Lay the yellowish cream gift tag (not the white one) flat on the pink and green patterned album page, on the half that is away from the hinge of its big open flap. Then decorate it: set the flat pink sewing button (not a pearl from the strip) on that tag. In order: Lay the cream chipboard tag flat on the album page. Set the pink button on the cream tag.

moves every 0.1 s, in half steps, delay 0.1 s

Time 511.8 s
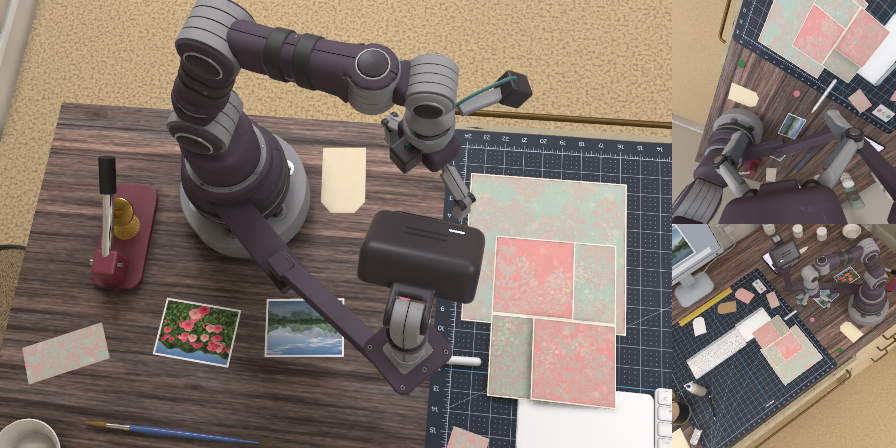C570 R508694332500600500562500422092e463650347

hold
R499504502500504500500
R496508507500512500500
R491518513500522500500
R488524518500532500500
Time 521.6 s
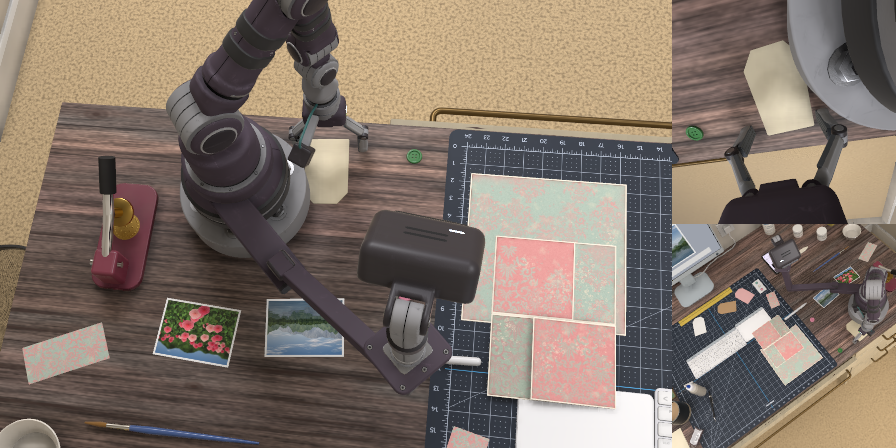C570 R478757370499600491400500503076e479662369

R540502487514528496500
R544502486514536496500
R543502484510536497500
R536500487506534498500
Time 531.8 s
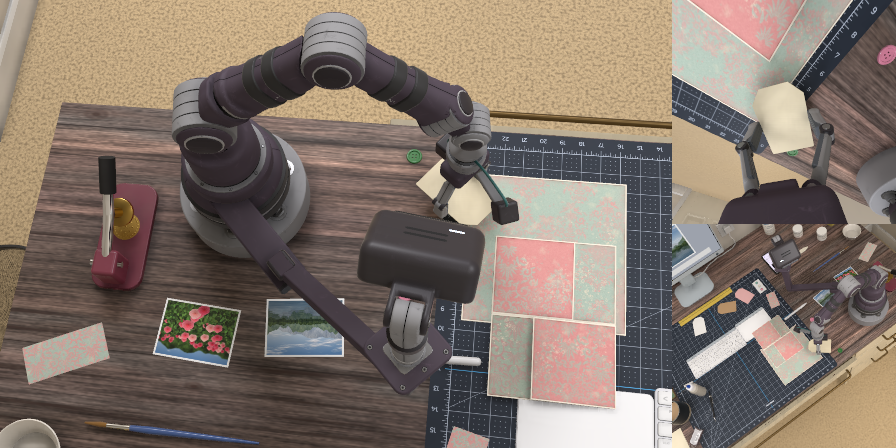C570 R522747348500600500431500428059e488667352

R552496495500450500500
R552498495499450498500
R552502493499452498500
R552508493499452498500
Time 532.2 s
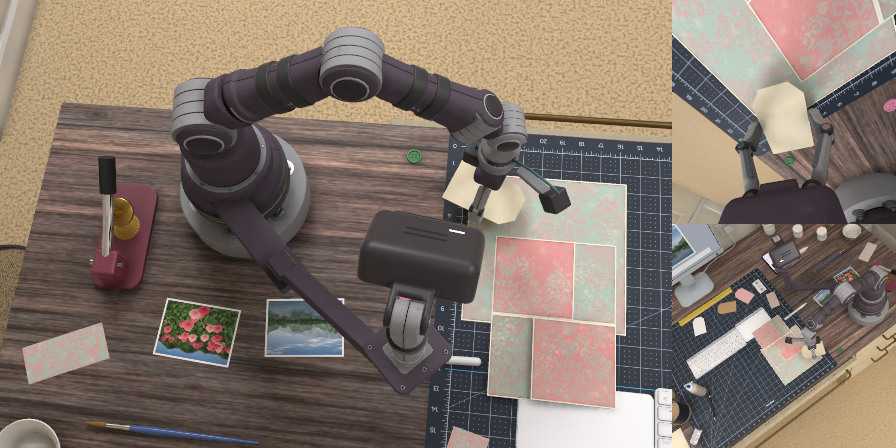C570 R532746347500600500458500409059e493674351

R550514493500454500500
R542528495500460500500
R532540496500470500500
R520542499499482498500
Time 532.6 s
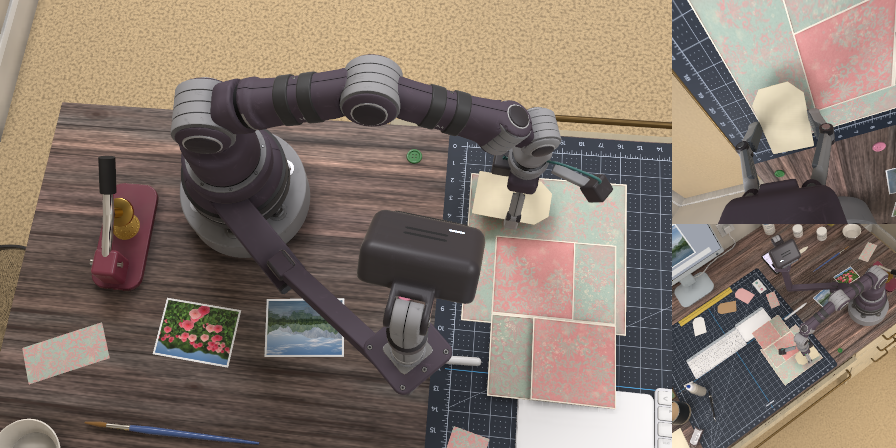C570 R539749346499600500481500402059e496683349

R510534499
R504520501
hold
hold
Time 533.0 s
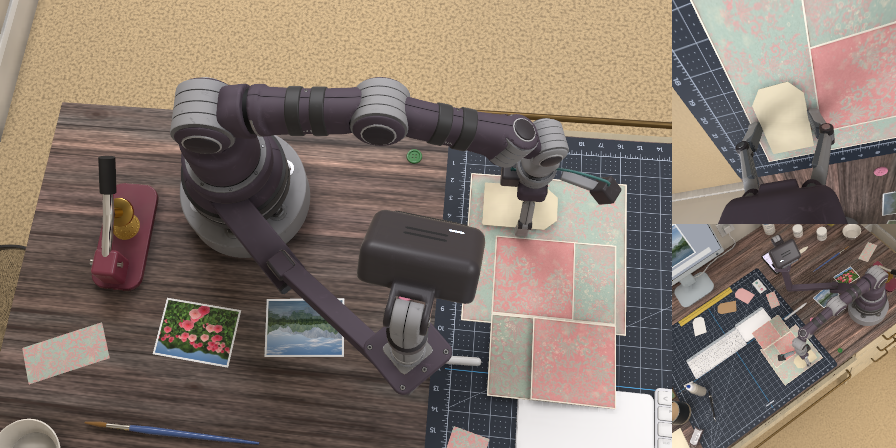C570 R541755346500600500489500401059e497691348

hold
R500500500500500500513
hold
hold
hold
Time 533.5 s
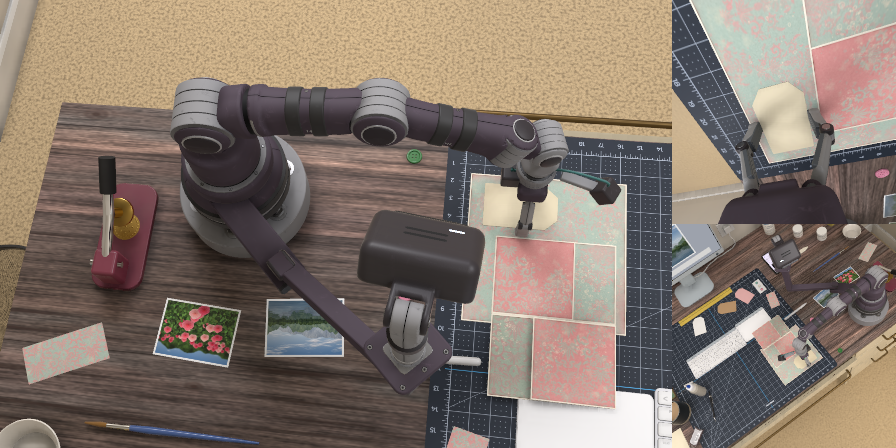C570 R541755346500600500489500401061e497691348

hold
hold
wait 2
R500480500
R495458495500500500495
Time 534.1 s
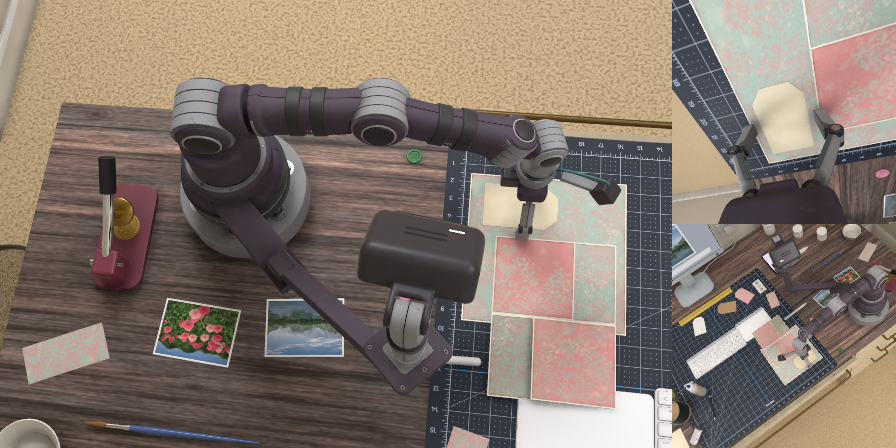C570 R541755346500600500489500401072e497691348

R474440480
R449436462500500500488
R419450443
R399470429501500502485
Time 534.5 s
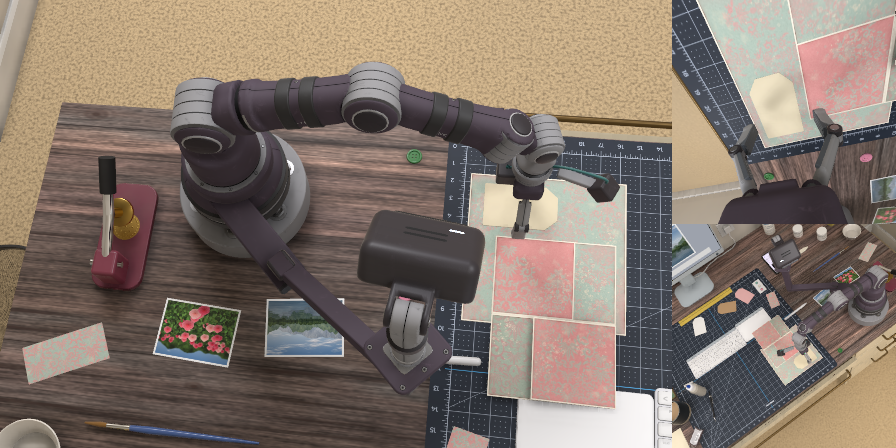C570 R538747343500600500489500401068e495680348

R387488422
R384498419501500502492
R384506419
R389516422499502502495
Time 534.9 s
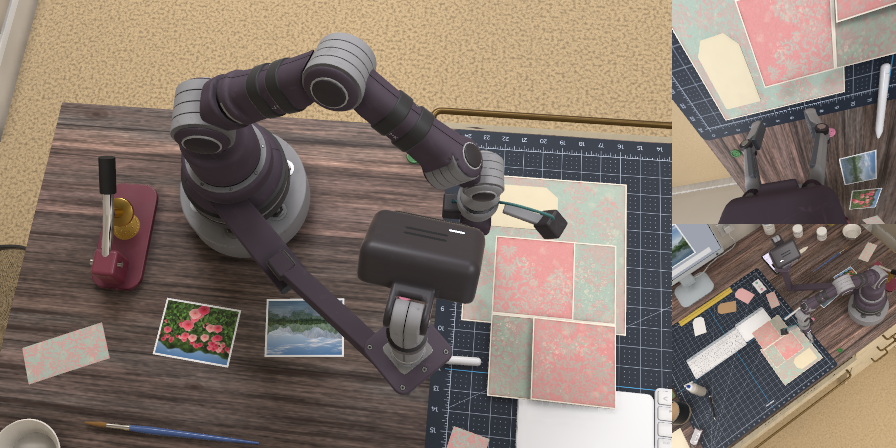C570 R518743329501600500489500401047e486665346

R409532437
R436546455
R464550474
R482542488500500500500
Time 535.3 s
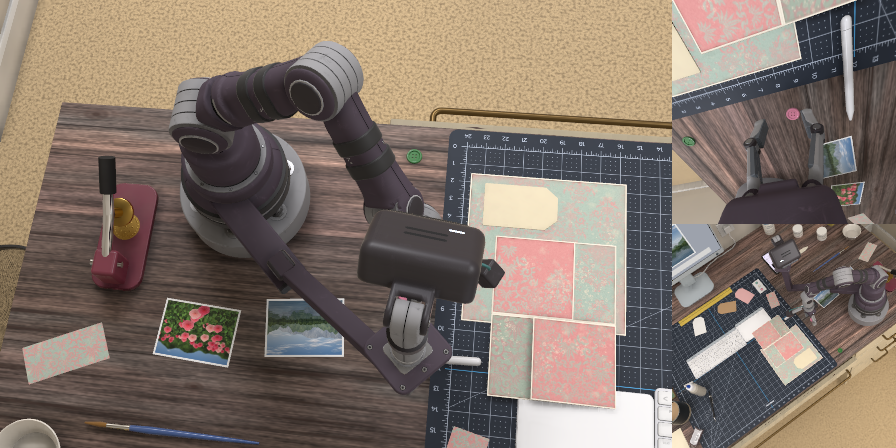C570 R505747319500600500488500401045e485665343

R493526498
hold
hold
hold
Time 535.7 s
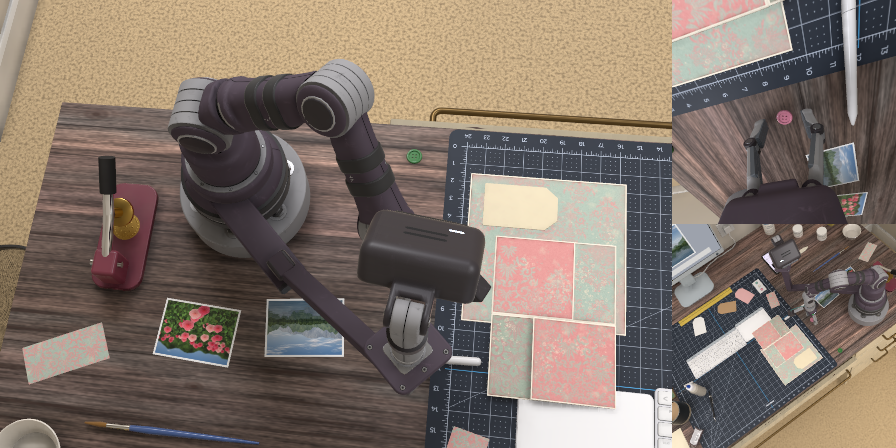C570 R503753317500600500488500401045e487668341

R499506498500500500494
R498510499500500500486
R498510499
R500508500
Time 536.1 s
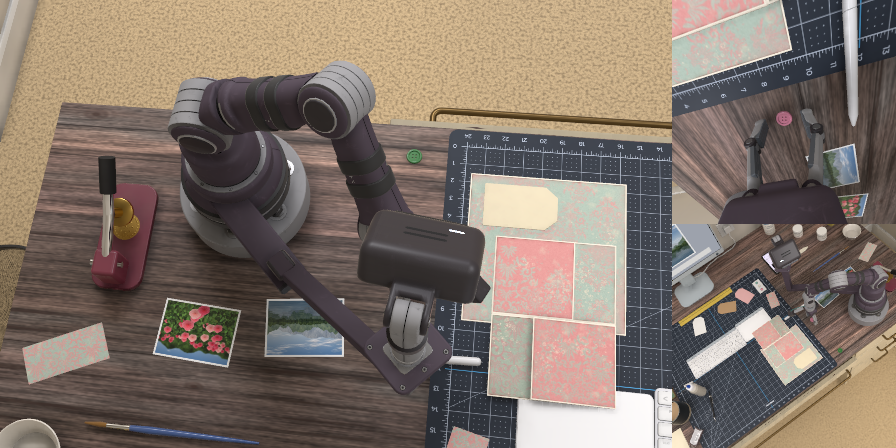C570 R502754317500600500488500401042e488669341

R500504500
hold
hold
R500500500500500500490
R500500500500500500490
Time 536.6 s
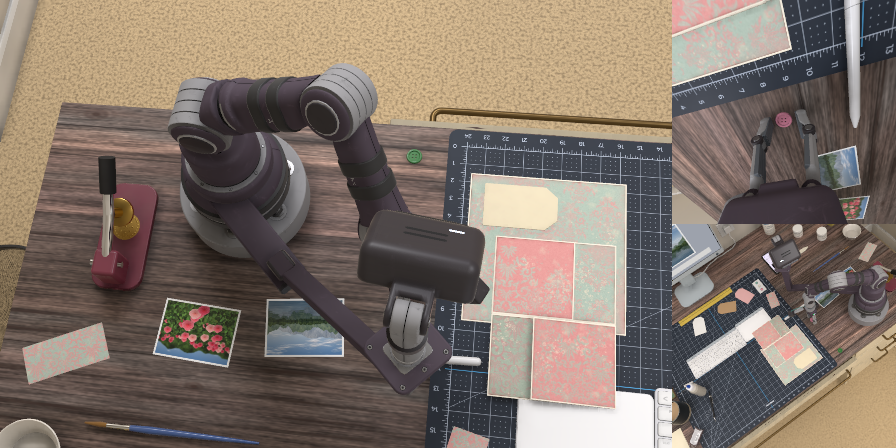C570 R502755317500600500488500401031e488669341

R500500500500500500490
R500502500500500500491
hold
hold
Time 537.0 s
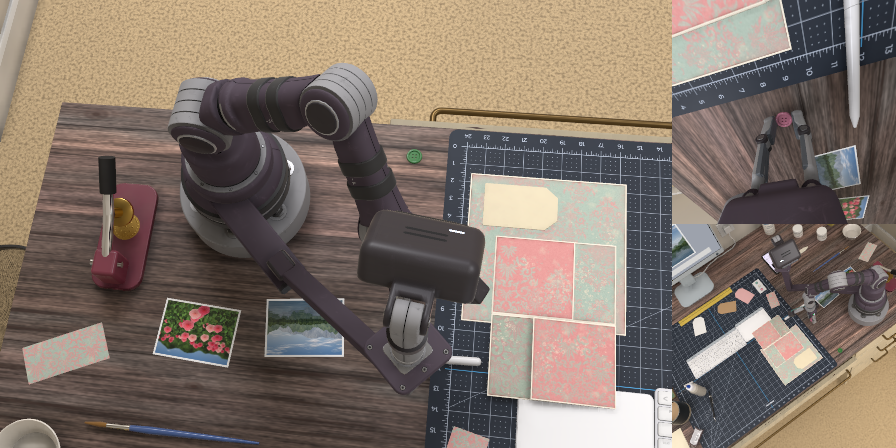C570 R502755317500600500488500401021e488669341

R500502500500500500495
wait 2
R501482502
R505460505
R530442521
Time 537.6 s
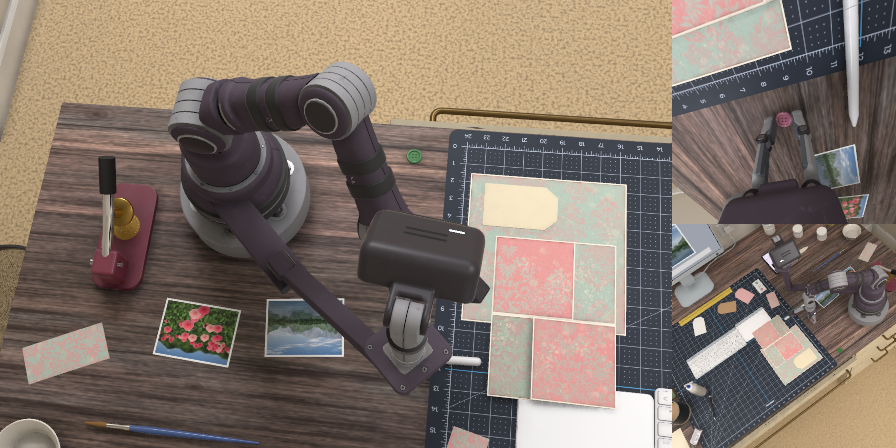C570 R502753317500600500488500401021e488669341

R551440536
R548458533
R528478520
hold
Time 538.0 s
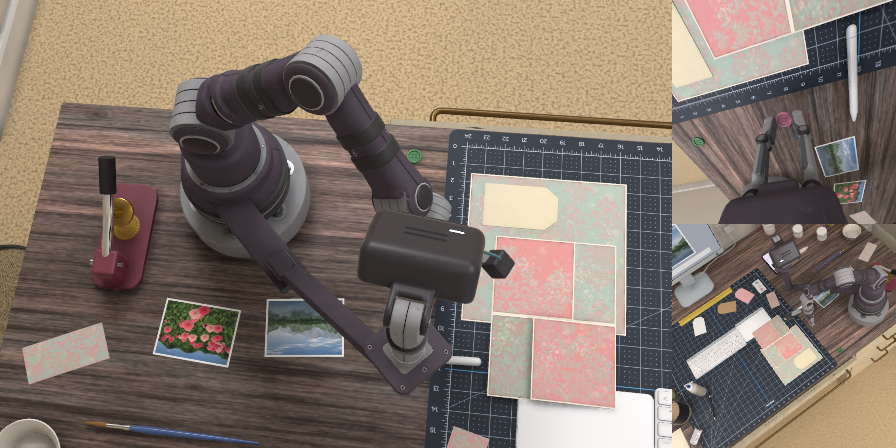C570 R509744322500600500488500401021e485664345

hold
hold
R515500511
R533500524
R559498543
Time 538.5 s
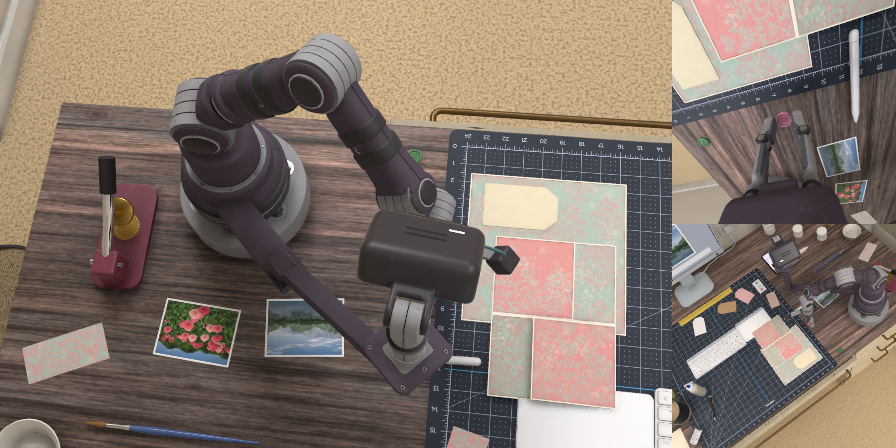C570 R510744323500600500488500401021e485664345

R579498556
R594498568
R604500574
R605508576
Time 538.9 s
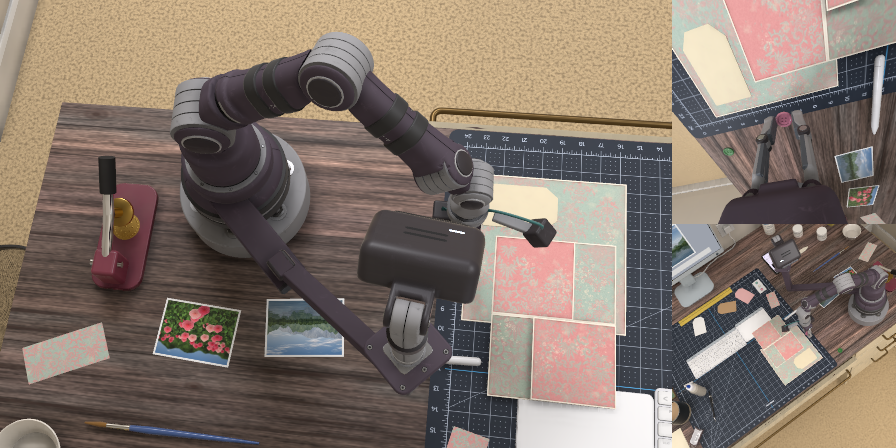C570 R522744331499600500488500401021e488668347

R599520569
R574536553
R548548535
R523546517
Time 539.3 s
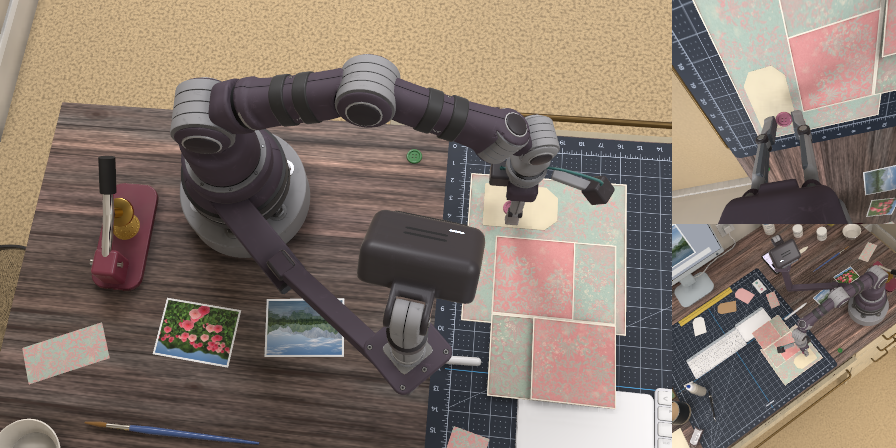C570 R538746343499600500489500401021e495681348

R510536508
R504520501
R502510499
hold
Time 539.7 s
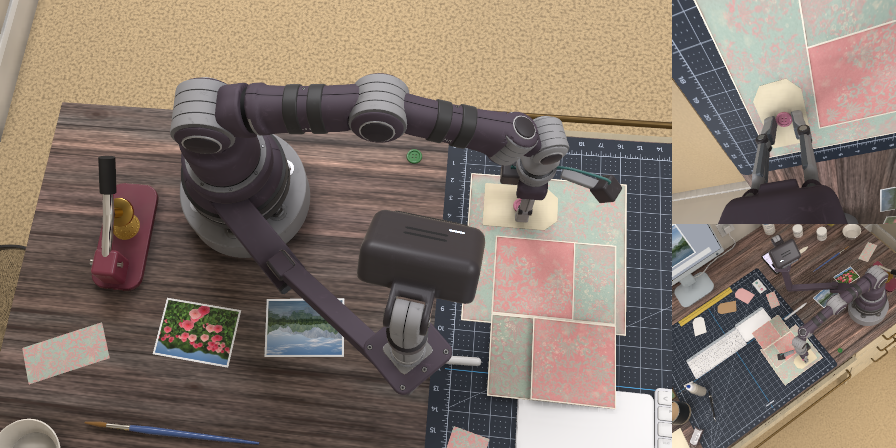C570 R541753346500600500488500401021e497689348

hold
hold
R500500500500500500515
hold
hold
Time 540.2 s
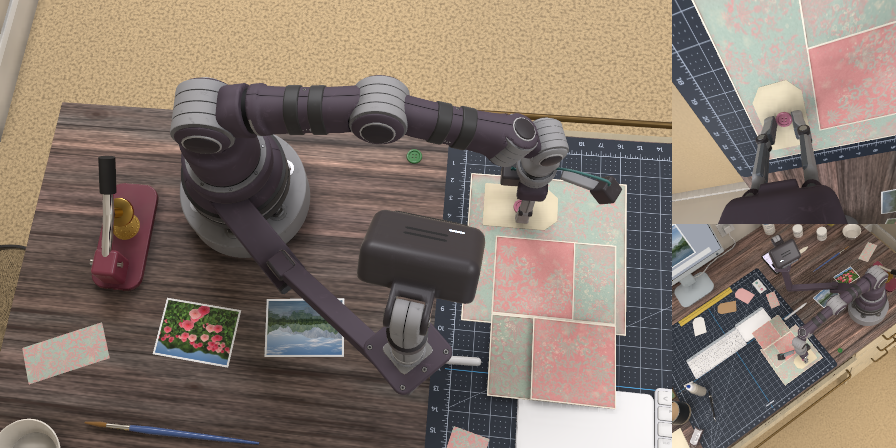C570 R541753346500600500488500401022e497689348

hold
hold
hold
R500492500500500500507
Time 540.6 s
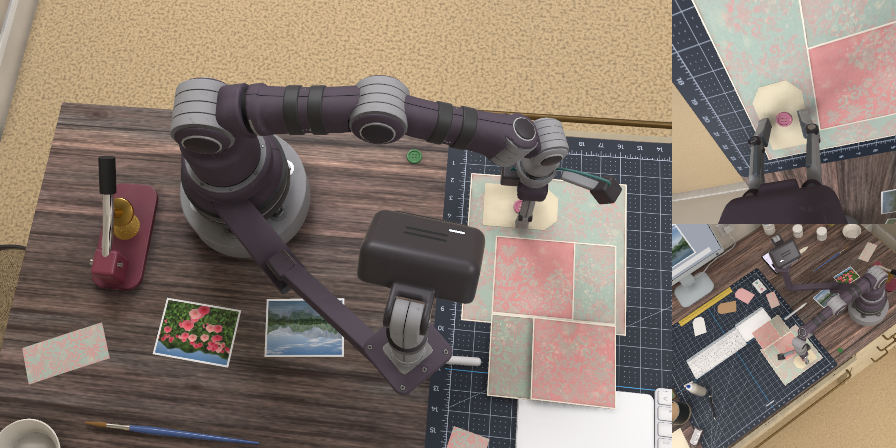C570 R541753346500600500488500401036e497689348

R500478500
R496458501500500500519
R492442502
R484432502500500500530
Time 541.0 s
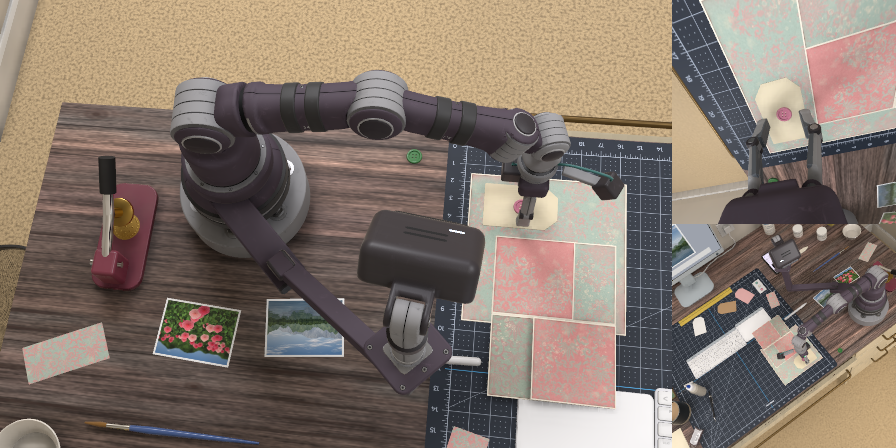C570 R541749346500600500488500401043e497687348

R476428502
R468430502501500502528
R463434501
R463442501501500502519
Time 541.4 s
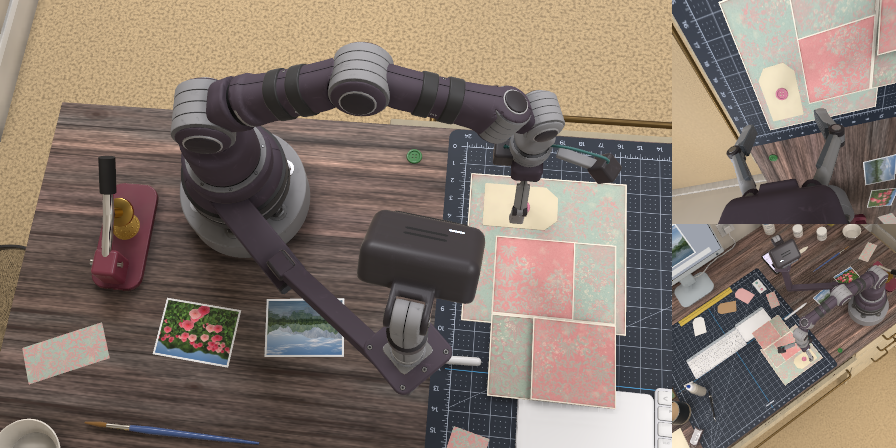C570 R537737346500600500488500401077e493675350

R466450503
R474466503
R486482502
hold
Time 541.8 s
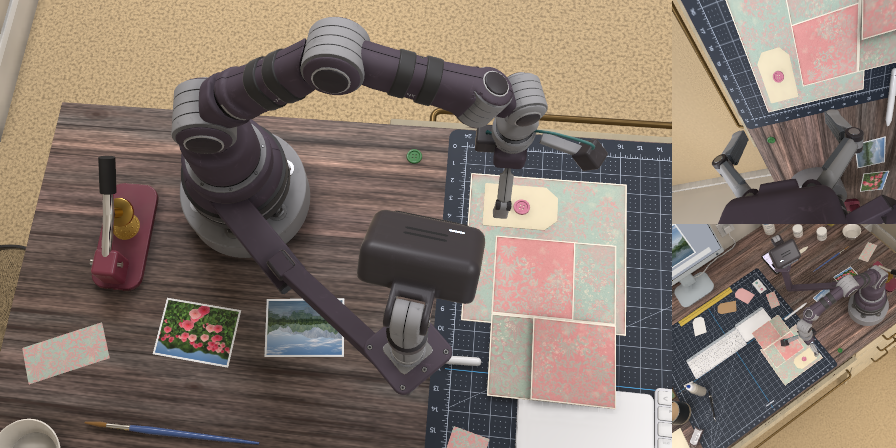C570 R531729346500600500489500401092e487666351

R498498501
hold
hold
hold
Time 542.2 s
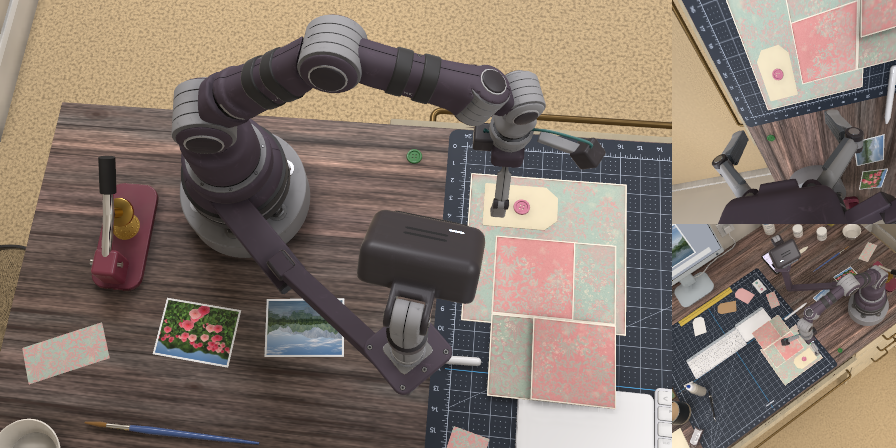C570 R531728346500600500489500401092e487666351

hold
hold
hold
hold
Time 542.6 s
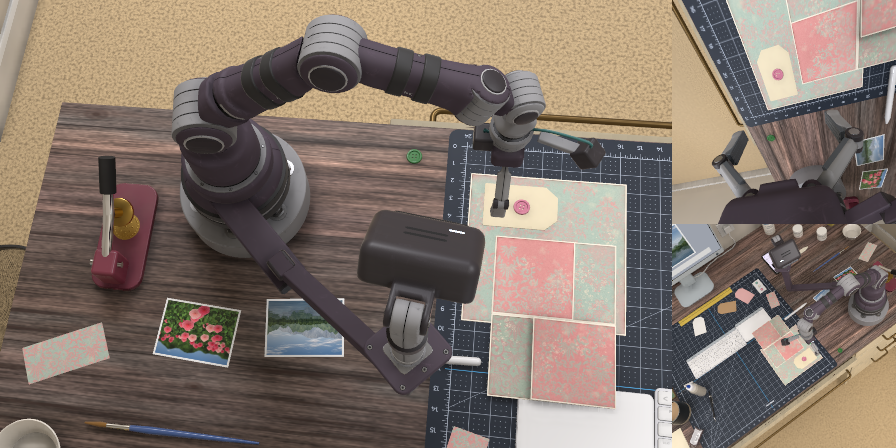C570 R531728346500600500489500401092e487666351

done
